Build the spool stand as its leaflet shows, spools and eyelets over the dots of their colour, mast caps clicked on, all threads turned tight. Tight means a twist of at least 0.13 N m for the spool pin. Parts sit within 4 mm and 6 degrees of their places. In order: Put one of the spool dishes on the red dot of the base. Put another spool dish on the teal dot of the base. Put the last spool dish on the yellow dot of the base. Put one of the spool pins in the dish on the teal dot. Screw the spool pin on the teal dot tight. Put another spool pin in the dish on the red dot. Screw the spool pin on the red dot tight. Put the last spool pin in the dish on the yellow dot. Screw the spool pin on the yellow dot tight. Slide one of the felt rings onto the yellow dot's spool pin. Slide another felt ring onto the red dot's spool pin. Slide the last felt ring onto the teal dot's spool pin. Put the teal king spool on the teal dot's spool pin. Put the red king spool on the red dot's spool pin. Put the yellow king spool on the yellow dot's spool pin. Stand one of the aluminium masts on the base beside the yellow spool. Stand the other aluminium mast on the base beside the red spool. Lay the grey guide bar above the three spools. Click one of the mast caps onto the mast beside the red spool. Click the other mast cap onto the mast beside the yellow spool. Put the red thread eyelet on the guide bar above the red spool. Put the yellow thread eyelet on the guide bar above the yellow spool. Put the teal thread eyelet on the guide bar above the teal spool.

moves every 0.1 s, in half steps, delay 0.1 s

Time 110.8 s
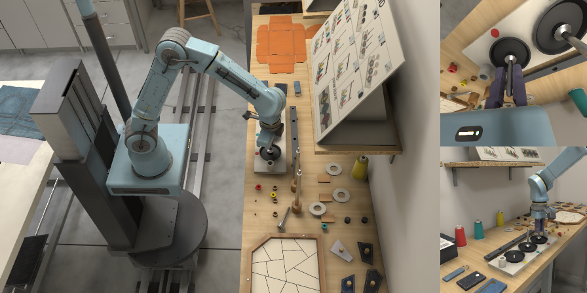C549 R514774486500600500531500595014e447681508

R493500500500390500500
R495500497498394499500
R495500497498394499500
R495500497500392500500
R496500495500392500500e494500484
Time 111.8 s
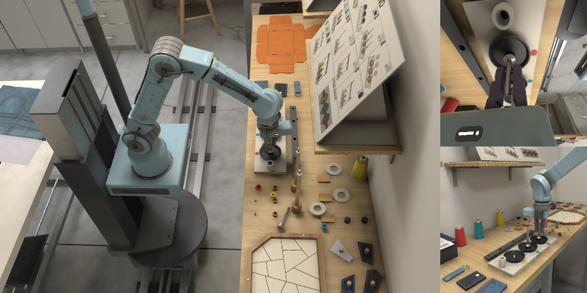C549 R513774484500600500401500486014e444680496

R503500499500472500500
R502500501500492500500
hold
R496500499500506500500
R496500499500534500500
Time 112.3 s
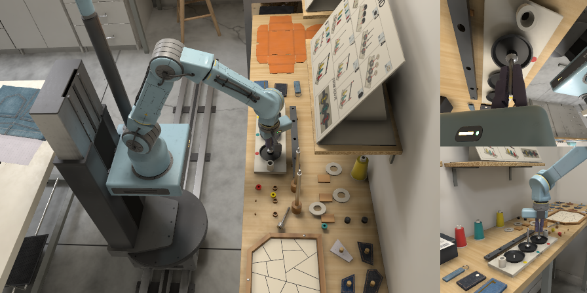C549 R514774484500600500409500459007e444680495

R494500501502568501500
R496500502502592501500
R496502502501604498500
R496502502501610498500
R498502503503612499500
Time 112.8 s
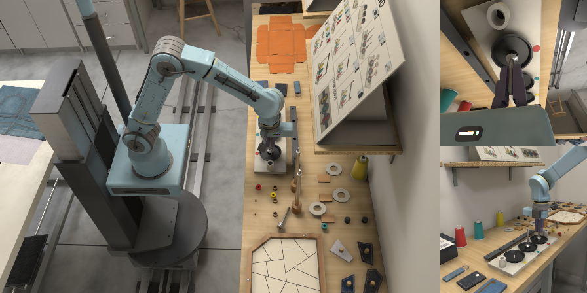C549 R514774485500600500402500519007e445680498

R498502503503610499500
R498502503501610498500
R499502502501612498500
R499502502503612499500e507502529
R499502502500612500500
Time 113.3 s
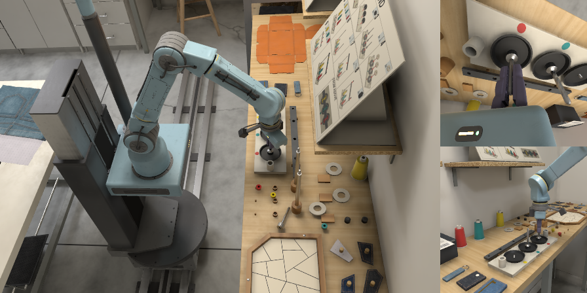C549 R514774486500600500465500594007e446681504

R499502502500614500500
R500502500502616501500
R500502500502616501500
R498502499500614500500
R498502499502616501500
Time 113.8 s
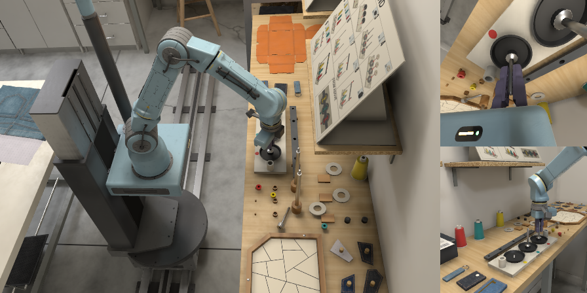C549 R515774485500600500564500577007e449682511

R498502499502616501500
R498502499502616501500
R497502498502616501500e513512538
R497502498503616499500
R497502498503614499500
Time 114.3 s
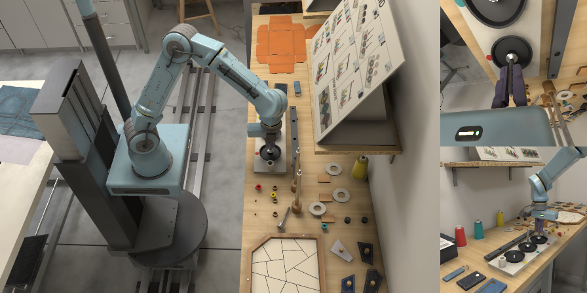C549 R515774484500600500598500481007e452684519

R496504499502614501500
R496504499502616501500
R496504499501616498500
R496504499500618500500
R494504501502618501500e525538556
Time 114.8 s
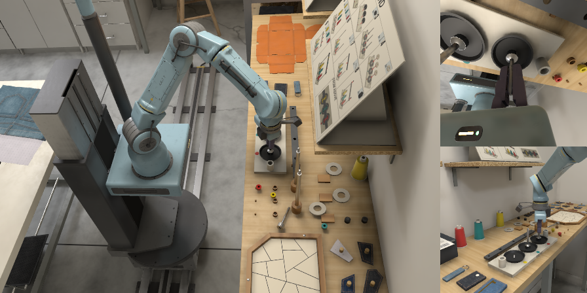C549 R515774484500600500532500405007e456689530

R494504501500616500500
R494504501500614500500
R494504501500598500500
R496504502500572500500
R497504501500544500500
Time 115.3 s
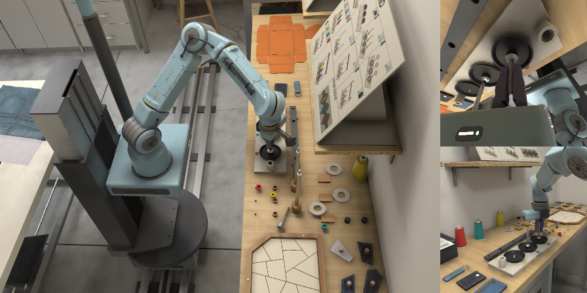C549 R514774484500600500436500423007e463700544

R497504501
hold
hold
R497504501500502500510
R497504501500502500507
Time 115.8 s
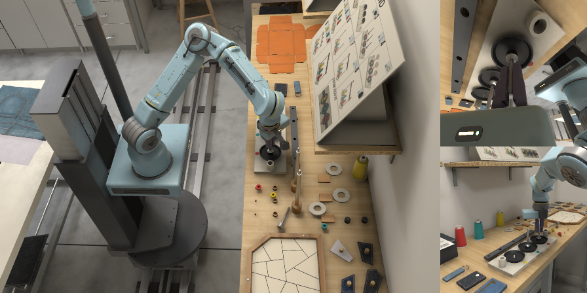C549 R514774484500600500423500437007e464702547

hold
hold
R498498499501494498500
R498498496501464498500
R499500494500432500500
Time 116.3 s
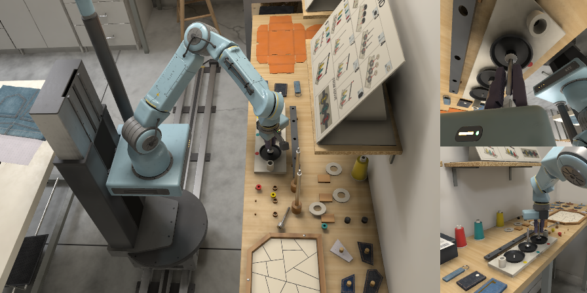C549 R513774484500600500426500433014e464702547

R503500495500408500500
R505498496500396500500
R507498497500388500500
R507498500500388500500
R506500502501388498500
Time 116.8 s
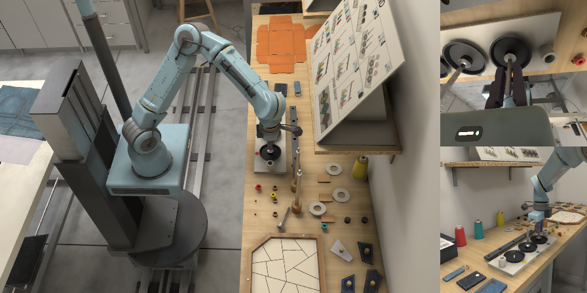C549 R514774483499600500510500401014e458692534

R505500503501388498500
R505500503498386499500
R504498505498390499500
R503498507500390500500
R503500507500388500500
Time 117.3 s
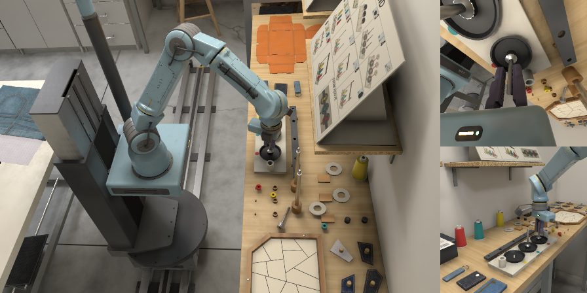C549 R515774484500600500592500460014e453686522

R501500506500388500500
R498500506500388500500
R497500505500388500500
R497500505498388499500
R495500504498388499500
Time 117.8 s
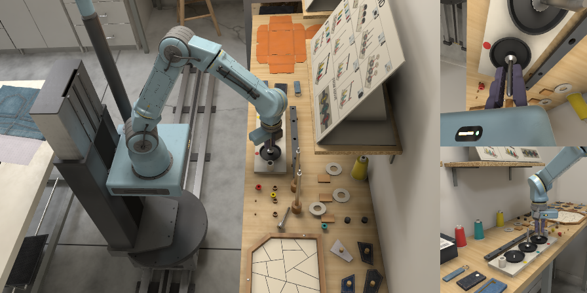C549 R515774486500600500579500561014e449683513

R495500504500386500500
R494500501500388500500
R493500500500388500500
R493500500500390500500
R494500498498390499500
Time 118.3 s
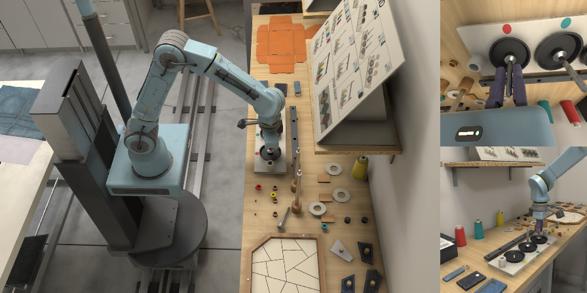C549 R514774486499600500486499599014e446681506

R495500497498392499500
R495500497500394500500
R496500495500392500500
R497500493500392500500
R499500494500392500500
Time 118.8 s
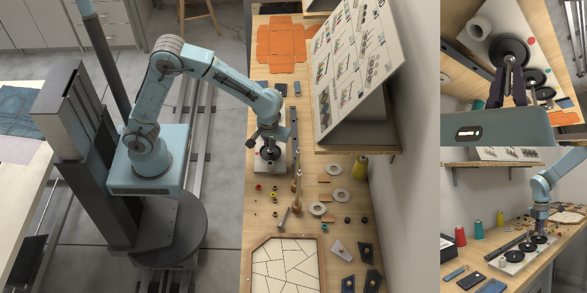C549 R513774485500600500408500539014e444680499

R499500494500394500500
R501500496500412500500e499500487
R504500498500438500486
R504500501500464500500
R503500499500486500500
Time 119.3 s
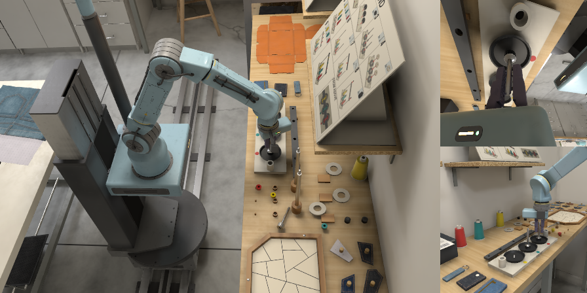C549 R513774484500600500407500462010e444680495

hold
hold
R496500499500526500500
R496500499500558500500
R497500501500584500500
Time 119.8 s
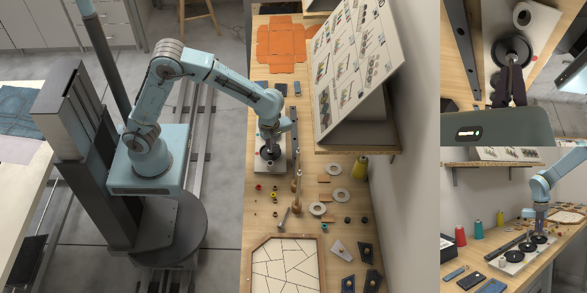C549 R514774485500600500404500471007e444680495

R496500502501600498500
R496500502501608498500
R496500502502610501500
R497500501503610499500
R497500501501610498500
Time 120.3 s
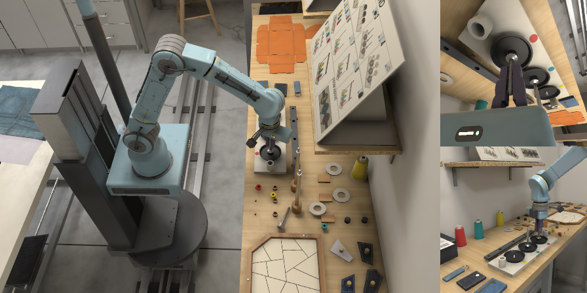C549 R514774485500600500420500560007e445680500

R497500501500610500500
R497500501500610500500
R497500501502612501500e509502530
R497500501502614501500
R497500501502616501500
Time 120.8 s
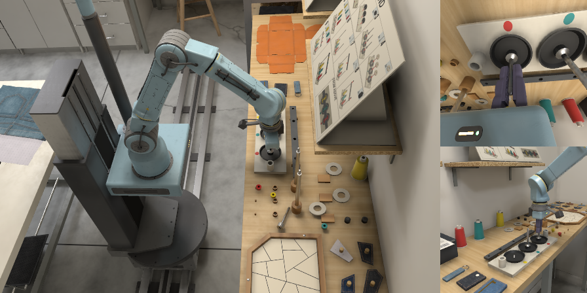C549 R515774485500600500508500600007e447681506

R498500499502616501500
R498502499502616501500
R498502499502616501500
R498502499502616501500
R498502499502616501500
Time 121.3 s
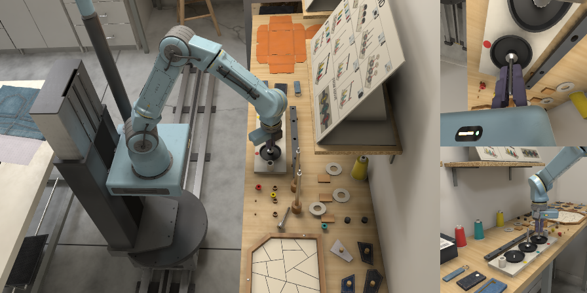C549 R515774485500600500591500541007e450682513

R498502499503616499500
R496502499503614499500
R496502499503616499500e515516542
R496502499503616499500
R496502499503616499500
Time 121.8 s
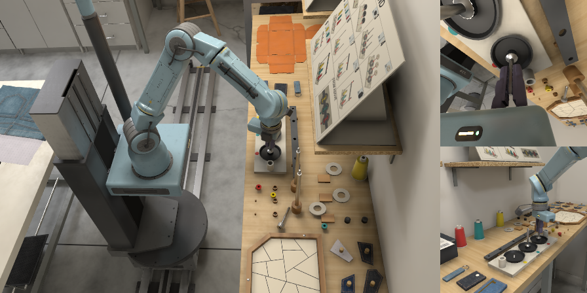C549 R515774484499600500580500440007e453685522

R496502499503614499500
R496502499500604500500
R497502501500582500500
R497502501500554500500
R499502502500526500500
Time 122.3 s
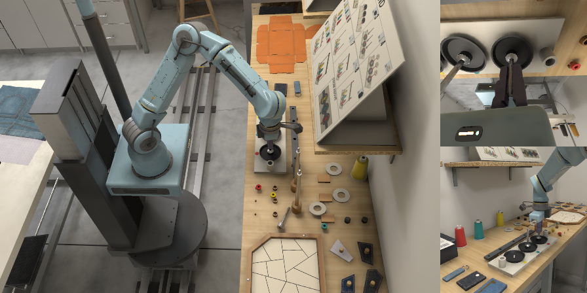C549 R514774484500600500505500400007e457691533

R500502500
hold
hold
R500502500501502498510
R500502500501502498509
hold
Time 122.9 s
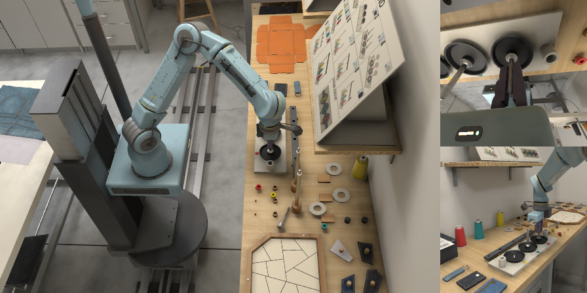C549 R514774484500600500498500400010e458692535

hold
R501498498500496500514
R502496489500484493500
R503494485502468482500
R505496489507446471500
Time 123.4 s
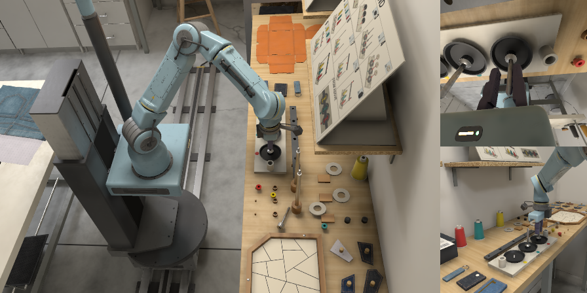C549 R514774483502600500503500400028e457691533

R509500497510432463500
R510504499513432463500
R508506503518438466500
R505516503517448475500
R502534501510468485500
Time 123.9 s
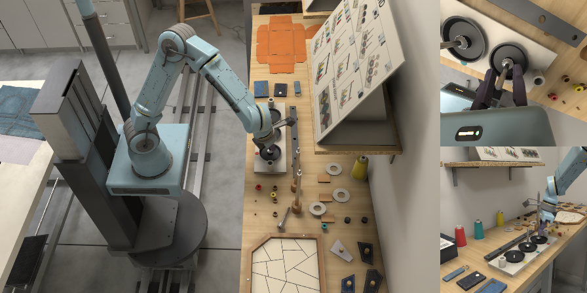C549 R516775482527594520557501418030e449682515

R499544504506484492500
R497534505
R495518504500498500470
hold
hold
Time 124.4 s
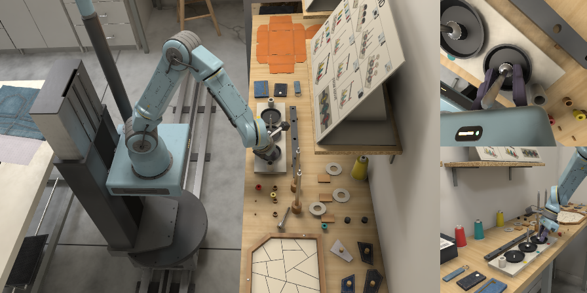C549 R516782483531591529569500428026e453684509

R499502502
R499502502
hold
R499502502500506500500
R497502501502520501500
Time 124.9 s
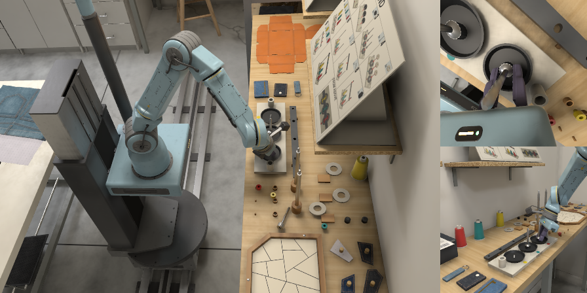C549 R516783483531591529569500428021e453684509

R497502501502534501500
R496502499500544500500
R496502499501548503500
R494502501501550503500
R494502501502548501500e489498538
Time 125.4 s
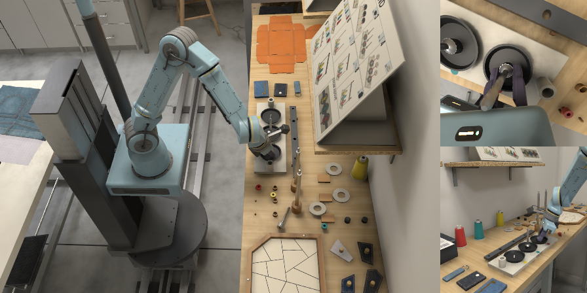C549 R515783482538590519544500410021e450683514

R494502501502542501500
R494502501502532501500
R496502502500518500500
hold
R499500502
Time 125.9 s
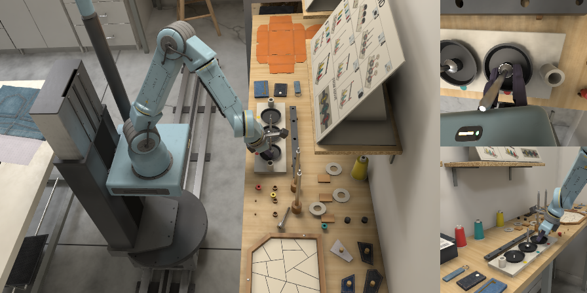C549 R515783482542590506514500401021e448682521

hold
hold
R499500502502500501510
R499500502502500501508
hold
hold
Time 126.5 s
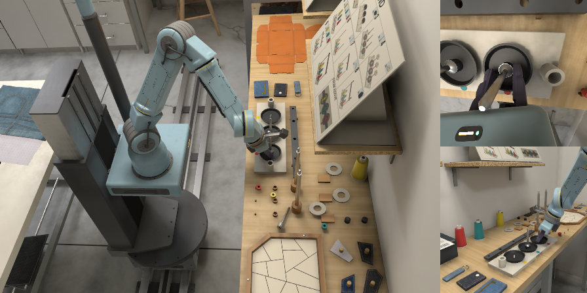C549 R514783482542590506514501401029e448682521

R500496500
R499484497499500502500
R501460496
R501432496
R499414497
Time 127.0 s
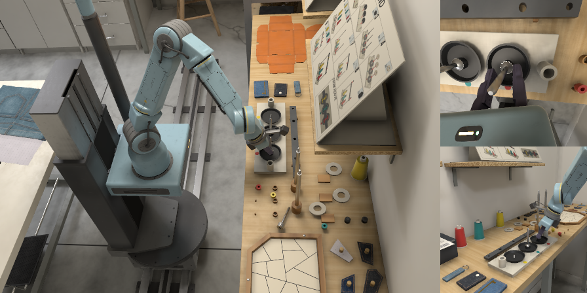C549 R515777481542591506514500401029e445681521

R498414499
R499434490501496498483
R497468469503488495500
R496498449506478492500
R496514435504472491500e537510455
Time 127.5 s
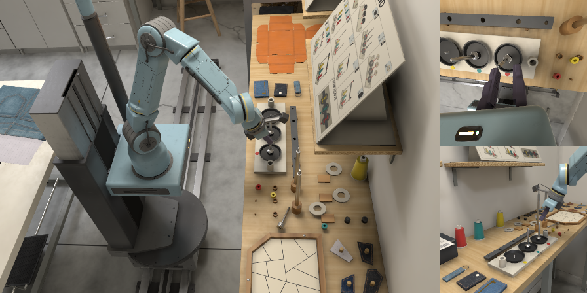C549 R514761477543590510520501402017e435676518

R496520430502468489500e548518453
R499524427502466487500
R500524421502464487500
R502526417499464487500
R504528411500462486500
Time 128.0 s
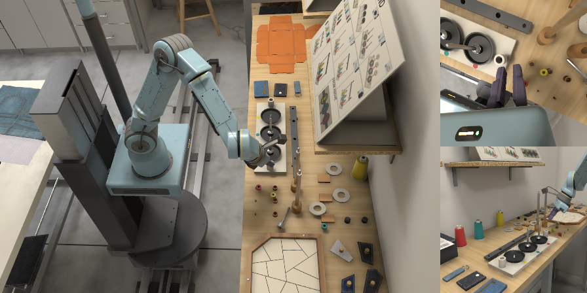C549 R513766457547584527549500413012e447681503

R504528408500460486500
R506530405502458487500
R510530403503456488500
R519532407507460493500
R527530420508464498500
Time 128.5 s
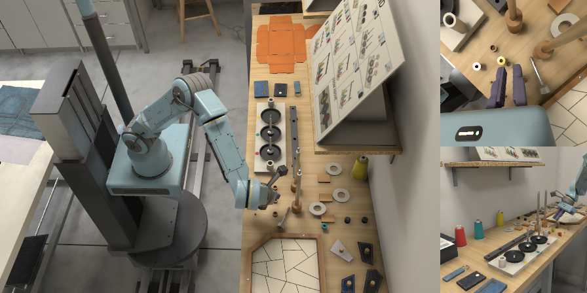C549 R515774431542578546578494438012e459695476

R529526442507474504500
R527516467504486508500
R517506490503494507500
R507502497
hold
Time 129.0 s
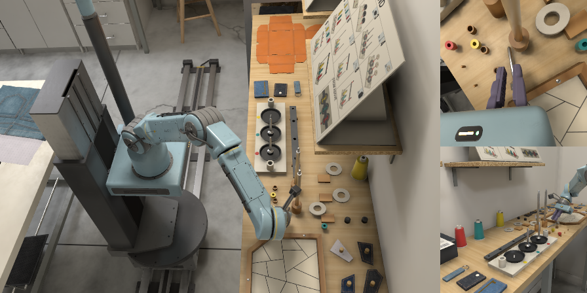C549 R521779420530576557588501453012e466712458

hold
R500512500498498499500
R500522500498496499500
R500530500498496499500
R500530500
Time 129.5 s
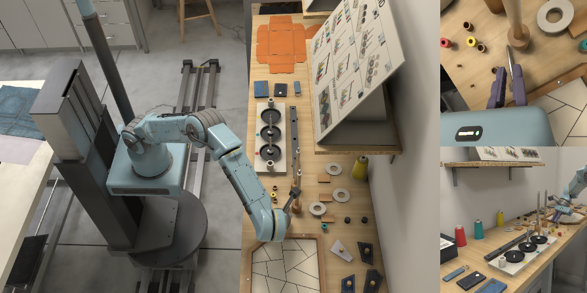C549 R521782420530577557589500454012e467713457

R500526500500498500500
R500520500
hold
R500502500
R500500500500500500488
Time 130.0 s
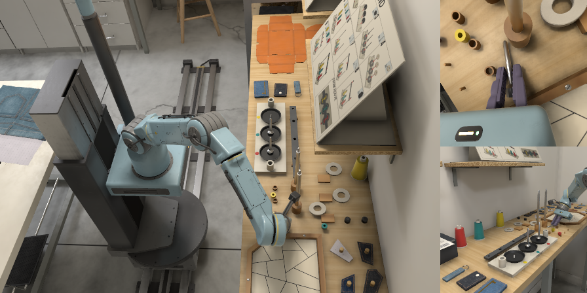C549 R521787420529577557589500455012e468716456

hold
hold
hold
hold
hold
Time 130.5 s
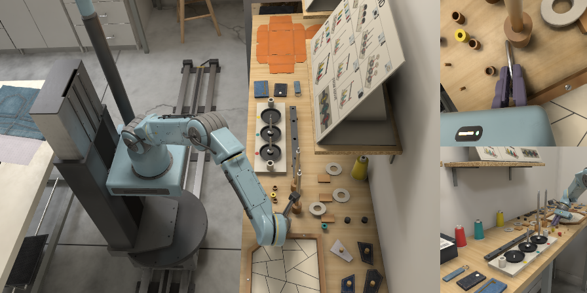C549 R521788420529577557589500455007e468716456

R500498500
R500492500
R500486500
R500484500
R500486500
R499492502
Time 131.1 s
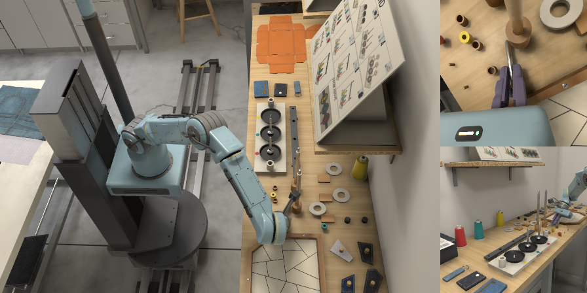C549 R521785420529577557589500455007e468715457

hold
R500500500
hold
R498498499500498500500
R489492502500488500500
R474486507500476500500
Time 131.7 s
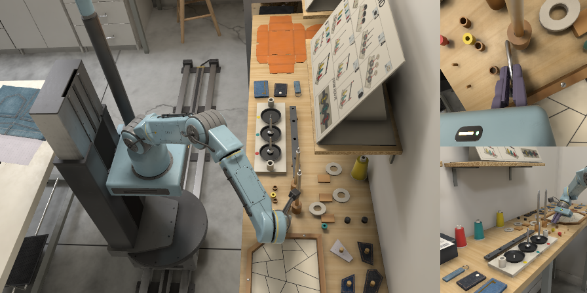C549 R521784420529577557590500456007e467714457

R452488521499454502500
R436496534497438501500
R446510531497448501500
R463522519499470502500
R483526510502486501500
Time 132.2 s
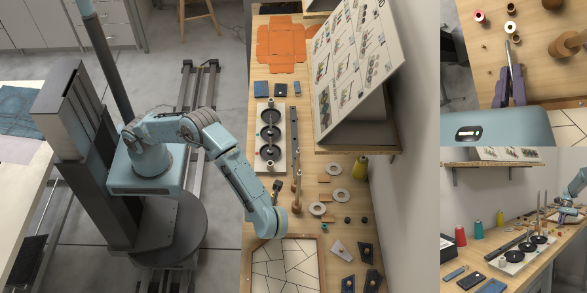C549 R509783426505578563600499494007e463711456

R495522504
R499514502500498500500
hold
R500500500
hold
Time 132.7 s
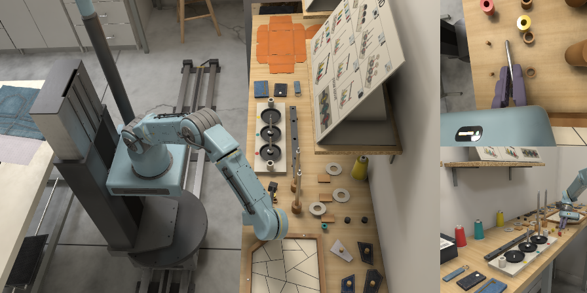C549 R507787428500577564600500501007e464712455

R500500500500500500510
R500500500500500500509
hold
hold
R500498500
R503488499
